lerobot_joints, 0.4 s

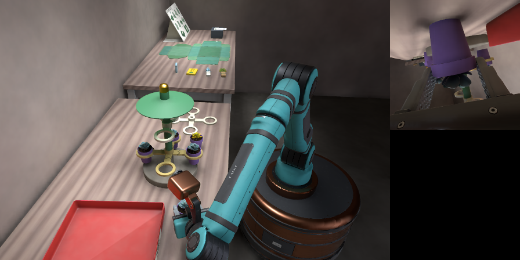R joints -42 29 92 -50 107 136, 688 342 63, 6 -93 -37, 100 7 0, 57. Base. Camera 779 913 747, -18 -81 -56, -97 22 -1
{"j1.pos": -41.9, "j2.pos": 29.3, "j3.pos": 92.4, "j4.pos": -50.0, "j5.pos": 107.0, "j6.pos": 135.7, "grip.pos": 52, "forward.pos": 0.0, "left.pos": 0.0, "turn_left.pos": 0.0}

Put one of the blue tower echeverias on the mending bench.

{"j1.pos": -41.8, "j2.pos": 29.3, "j3.pos": 92.4, "j4.pos": -49.7, "j5.pos": 106.7, "j6.pos": 135.8, "grip.pos": 65, "forward.pos": 0.0, "left.pos": 0.0, "turn_left.pos": 0.0}
